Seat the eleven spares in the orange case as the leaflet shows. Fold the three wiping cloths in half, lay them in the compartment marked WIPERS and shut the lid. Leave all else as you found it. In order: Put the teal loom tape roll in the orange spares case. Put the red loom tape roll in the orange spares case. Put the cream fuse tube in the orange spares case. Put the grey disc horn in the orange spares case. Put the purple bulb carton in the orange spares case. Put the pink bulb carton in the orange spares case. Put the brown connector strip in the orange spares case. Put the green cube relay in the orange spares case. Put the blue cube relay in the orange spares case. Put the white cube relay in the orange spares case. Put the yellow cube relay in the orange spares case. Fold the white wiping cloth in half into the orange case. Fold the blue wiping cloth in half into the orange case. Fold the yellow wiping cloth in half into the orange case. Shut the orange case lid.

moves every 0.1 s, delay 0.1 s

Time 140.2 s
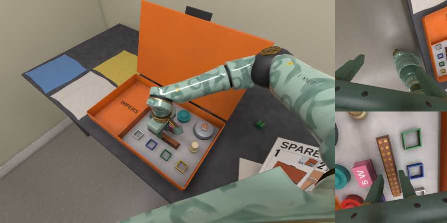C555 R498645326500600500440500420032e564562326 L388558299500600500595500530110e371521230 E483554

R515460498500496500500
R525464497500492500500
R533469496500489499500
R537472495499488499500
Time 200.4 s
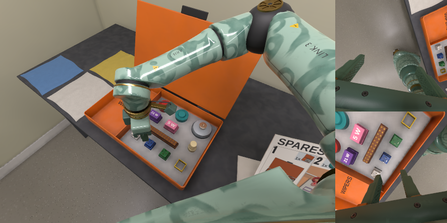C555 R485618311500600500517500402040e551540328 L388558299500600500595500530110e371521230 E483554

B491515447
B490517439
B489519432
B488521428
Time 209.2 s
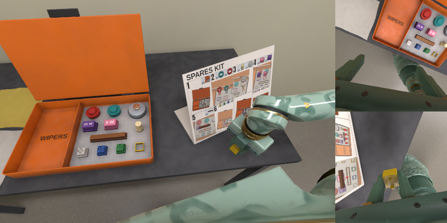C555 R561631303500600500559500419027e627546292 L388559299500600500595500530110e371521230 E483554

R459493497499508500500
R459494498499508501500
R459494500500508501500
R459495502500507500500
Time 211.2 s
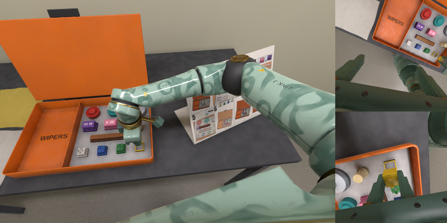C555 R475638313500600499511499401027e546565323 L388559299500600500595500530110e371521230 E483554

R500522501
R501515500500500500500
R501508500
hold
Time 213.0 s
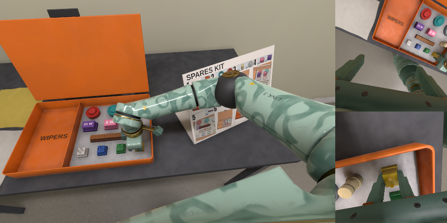C555 R475651313500600499511499401027e544573319 L388559299500600500595500530110e371521230 E483554

R500504500
R501504499
R501504499
R500503500
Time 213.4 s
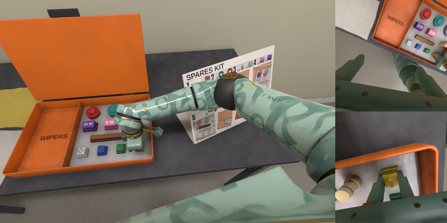C555 R475652313500600499511499401027e544574318 L388559299500600500595500530110e371521230 E483554

R500499500
hold
hold
hold
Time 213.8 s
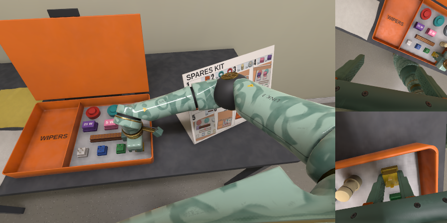C555 R475652313500600499511499401027e544574318 L388559299500600500595500530110e371521230 E483554

hold
hold
R500500500500500500513
hold
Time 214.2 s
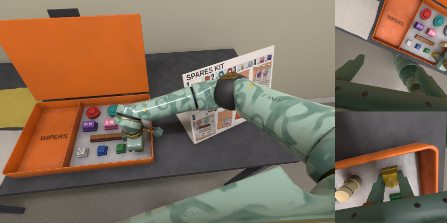C555 R475652313500600499511499401027e544574318 L388558299500600500595500530110e371521230 E483554

hold
hold
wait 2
R501493499
R501486499
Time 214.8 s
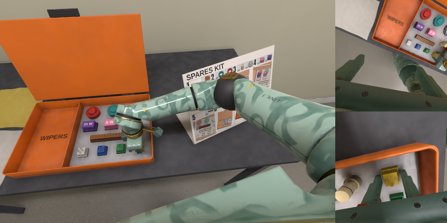C555 R475652313500600499511499401040e544574318 L388559299500600500595500530110e371521230 E483554

R501478500
R501473500500499500500
R504472498500496500500
R507474497500493500500
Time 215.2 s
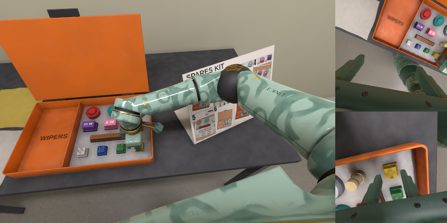C555 R475644313499600500512500401040e545569321 L388559299500600500595500530110e371521230 E483554

R508480497500489500500
R507487497500486499500
R508490497500484499500
R509490496500484500500
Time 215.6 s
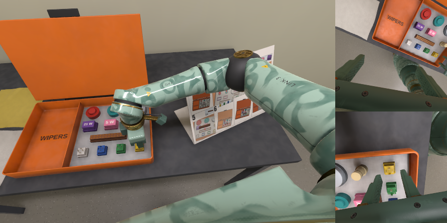C554 R478635312500600500527500404040e548563324 L388558299500600500595500530110e371521230 E483554

R509490496500484500500
R510491496500484499503
R510491496500485499500
R509490496500485500500
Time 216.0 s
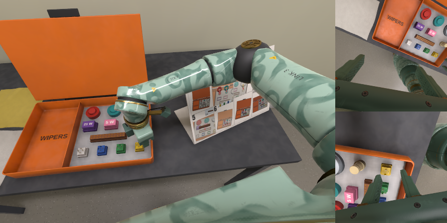C554 R482630311500600500550500414043e551557326 L388558299500600500595500530110e371521230 E483554

R510490497500484500500
R510491496499484500503
R509490496500485500500
R510491496500485499500
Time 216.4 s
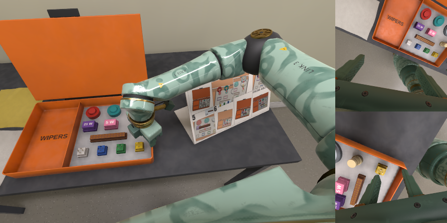C555 R486626309499600500570500429046e554553328 L388558299500600500595500530110e371521230 E483554

R510491496500484499500e508492502
R510490496500484500503
R510490496500485500500
R509491496500485500500
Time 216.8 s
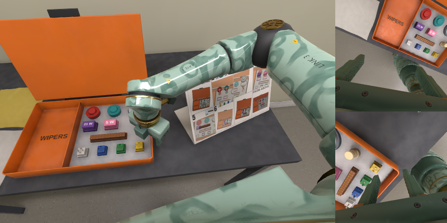C555 R491622308500600500585500448049e558548329 L388558299500600500595500530110e371521230 E483554

R508492497500486500500
R507493497500489499503
R505495498500492499500
R504496498500494500500
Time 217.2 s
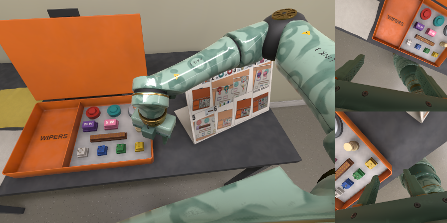C555 R494618306500600500594500466052e560544329 L388558299500600500595500530110e371521230 E483554

hold
hold
hold
E508500
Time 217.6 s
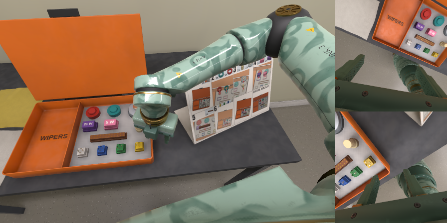C555 R495618306500600500596500471052e561543329 L388558299500600500595500530110e371521230 E483554

E531502
E564504
E596506
E618508
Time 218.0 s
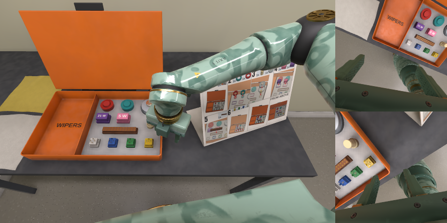C555 R508617306500600500590500456052e576543318 L400558317500600500599500514110e373521252 E492555

E623508
E612507
E584505
E549503
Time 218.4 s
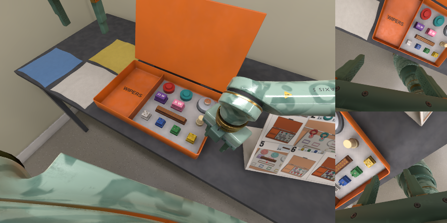C557 R543617295500600500556500417052e609542272 L455558357500600500593500464110e399520314 E522557

hold
hold
hold
hold
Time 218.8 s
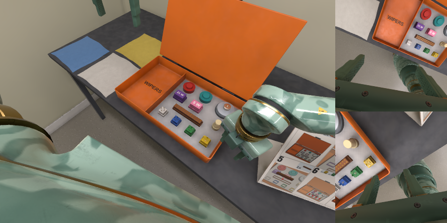C557 R550617290500600500546500411052e613542260 L470558362500600500588500453110e409520326 E529557

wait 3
B500503499
B500507498
B501512496
B501516495
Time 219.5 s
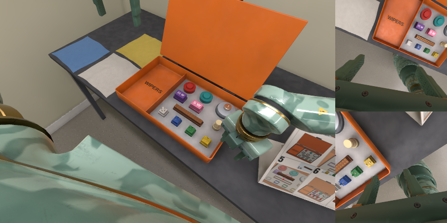C557 R550617291500600501546501411052e613542260 L470557362500600500588500453110e409520326 E529557

B501520494
B502524493
B502528492
B502532490
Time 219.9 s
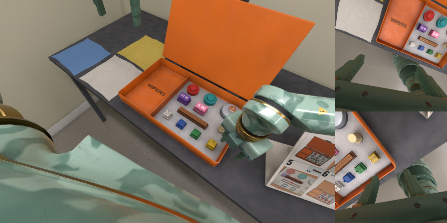C557 R550617291500600501546501411052e613542260 L470557362500600500588500453110e409520327 E529557

B502535489
B502538488
B503542487
B503545486
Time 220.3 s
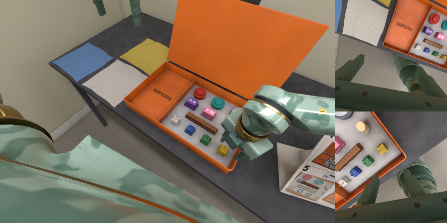C557 R550617290500600501546500411052e613542260 L470558362500600500588500453110e409520326 E529557

B503547486
B504549485
B504552484
B504553484
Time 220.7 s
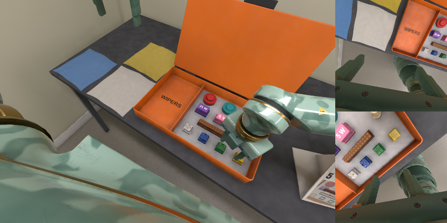C557 R550617291500600501546500411052e613542260 L470558362500600500588500453110e409520326 E529557

B504555484
B504556483
B504556483
B504556483
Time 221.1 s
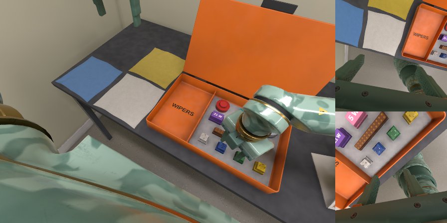C557 R550617290500600500546500411052e613542260 L470558362500600500588500453110e409520326 E529557

B504557482
B504557482
B504556483
B504555484
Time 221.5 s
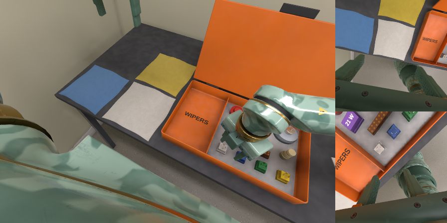C557 R550617290500600500546500411052e613542260 L470558362500600500588500453110e409520326 E529557

B503554484
B503552484
B504550485
B504548485
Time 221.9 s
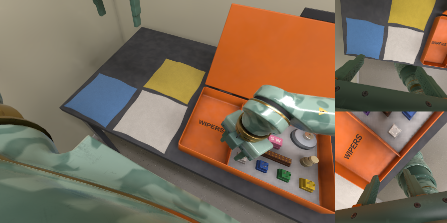C557 R550617290500600500546500411052e613542260 L470558362500600500588500453110e409520326 E529557

B503546486
B503543487
B503540488
B502536489
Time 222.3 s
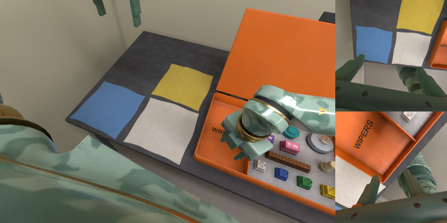C557 R550617290500600500546500411052e613542259 L470558362500600500588500453110e410520326 E529557

B502533490
B502529491
B501525492
B501521493
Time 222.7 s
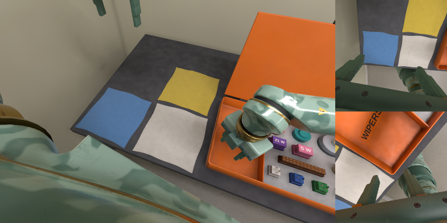C557 R550617290500600500546500411052e613542260 L470558362500600500588500453110e410520326 E529557

B501518495
B501513496
B501509497
hold
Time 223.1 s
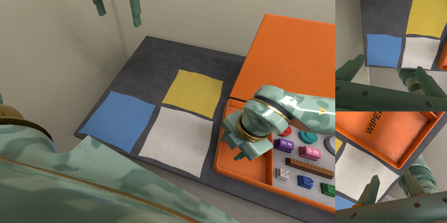C557 R550617290500600500546500411052e613542259 L470558362500600500588500453110e410520326 E529557

hold
hold
hold
hold
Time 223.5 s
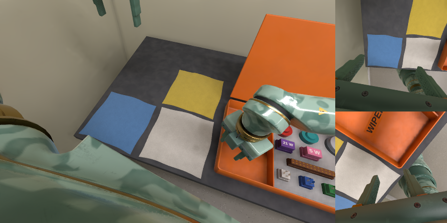C557 R550617291500600500546500411052e613542260 L470558362500600500588500453110e409520326 E529557

hold
hold
L501500499
R497500500500498500500 L504504498
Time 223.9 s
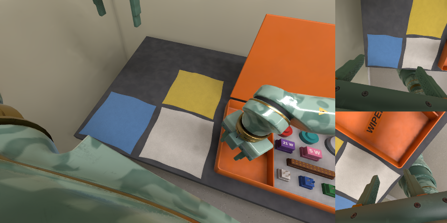C557 R550617290500600500546500411052e613542260 L470558362500600500588500453110e409520326 E529557

R493500500500496500500 L508509496500499500500
R490501500500495500500 L512514493
R488501500500494500500 L516519491500499500494
R485501501500493500500 L521525489500498500500
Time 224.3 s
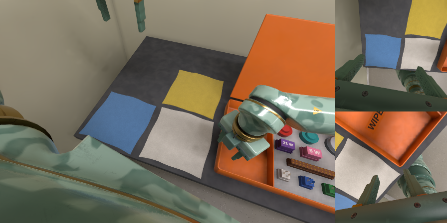C557 R548617291500600500551500414052e611542261 L473562361500600500589500454110e411521327 E529557

R483501501500492500500 L525529488500498500493
R481501501500490500500 L527530488500498500500
R478501501500488500500 L527530487500498499492
R477502501500488500500 L526530486500498499500
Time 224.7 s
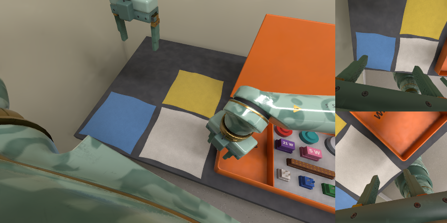C557 R540618291500600500561500421052e605542266 L484574356499600500590501457097e416525331 E529557

R477502501500489500500 L526531487500498500493
R477502501500488500500 L527531487500498500500
R477502501500488500500 L527530487500498499492
R477501501500488500500 L526530487500498499500
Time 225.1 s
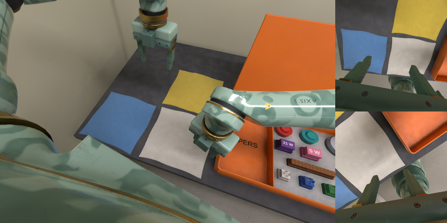C557 R530619292500600500575500434052e597542272 L496588351499600500591501459082e426529336 E529557

R477501501500488500500 L526530487500498499493
R477502501500489501500 L526530487501497499500
R478502501500489501500 L527531487501497500492
R480501501500489500500 L527531487500498500500
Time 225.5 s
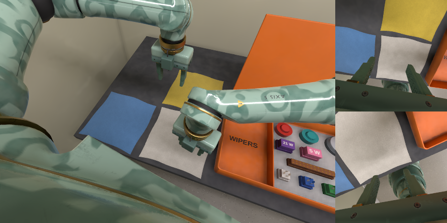C557 R520620292500600500586500448052e587543277 L508602345500600500593500463067e437536339 E529557

R482501501501491500500 L526529487500498499493
R485501501501492500500 L522525489500498499500
R487501500500493500500 L518521491
R490500500500495500500 L514516494500499500500
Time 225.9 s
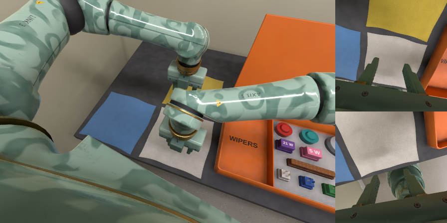C557 R512620293500600500592500462052e579542280 L519615340500600500594500466052e449543340 E529557

R492500500500496500500 L510511496
R495500500 L505505497
hold
hold
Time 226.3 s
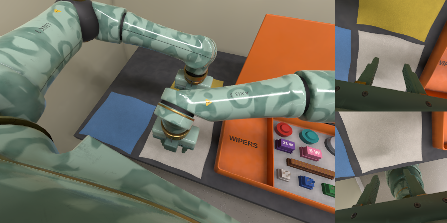C557 R508621293500600500594500467052e576542281 L524621338499600500594500467052e454546340 E529557

hold
L500500500
R500504500e500502501 L500504500e500505501
R500512500e499503504 L500512500e500512502
R500519500500500501500e497505506 L500520500e500519504
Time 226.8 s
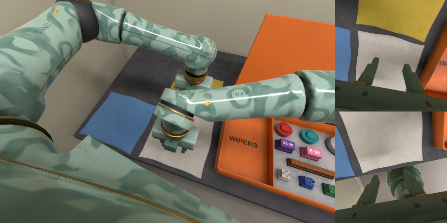C557 R508621293500600500594500467052e576542281 L524621338500600500594500467052e454547340 E529557

R500524500e497510506 L500525500e501523505
R500526500499500500500e496514506 L500526500e501524505
R500524500e496514506 L500523500e501522505
R500520500e498514506 L500519499e500520505
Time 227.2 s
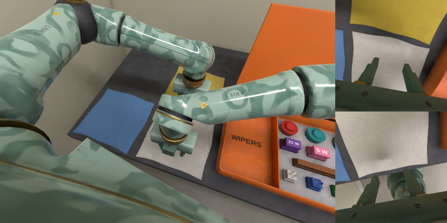C557 R507622290500600499594500467052e572538281 L522623335500600500594500467052e453547339 E529557

R500518499e499514506 L500518499e500519505
R500518499e498513506 L500519500e500519505
R500518499e497512506 L500518500e500518505
R500516500e498510506 L500515499e500515506
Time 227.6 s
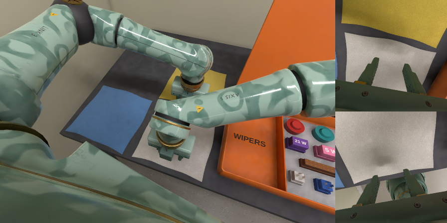C557 R505622287500600499594500467052e570535281 L521623332500600500594500467052e452547338 E529557

R500511500e500510505 L499509499e500511506
L499502499
hold
L500499499
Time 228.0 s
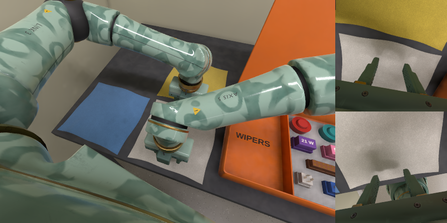C557 R504620285500600499594500467052e568532280 L519620329500600500594500467052e450545338 E529557

hold
hold
R499503500 L500503500
R499505499 L500505500
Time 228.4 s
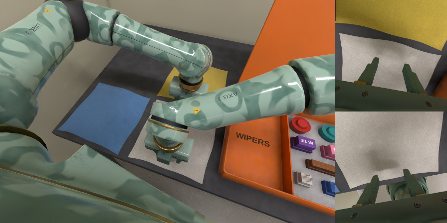C557 R504621285500600499594500467052e568532280 L519620330500600500594500467052e450545338 E529557

R499508499 L499508500
R499511500 L499511500
R498513500 L499512500
R498512500 L499511500
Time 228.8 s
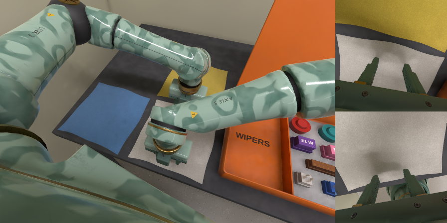C557 R504624285500600499594500467052e567535281 L519624330500600500594500467052e451548338 E529557

R499509500 L499509500
R499506500 L500506501
L500503500
R500501499
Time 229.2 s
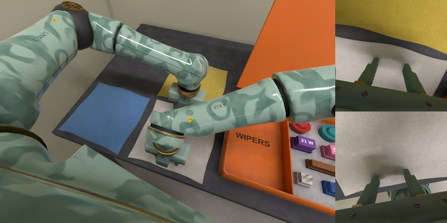C557 R503628285500600499594500467052e566538281 L519628330500600500594500467052e451550337 E529557

hold
hold
hold
R500501500 L500501500
R500502500 L500502500
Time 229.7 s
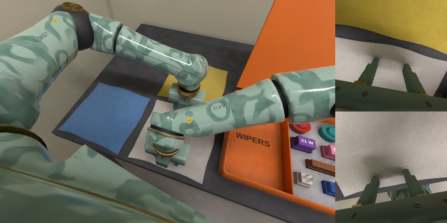C557 R503629285500600499594500467052e566538281 L519628330500600500594500467052e451550337 E529557

R500502500 L500502499
R500502499 L500502499
R500502499 L500502500
R500502499 L500503500
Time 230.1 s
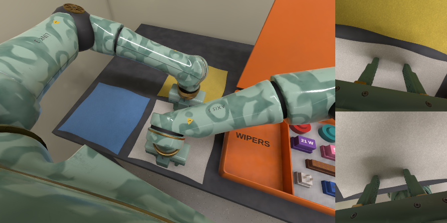C557 R503630285500600499594500467052e566538281 L519629330500600500594500467052e451551337 E529557

R500503499
hold
R500502499500500500500
R500502499500500500494 L500503500500499500494
hold
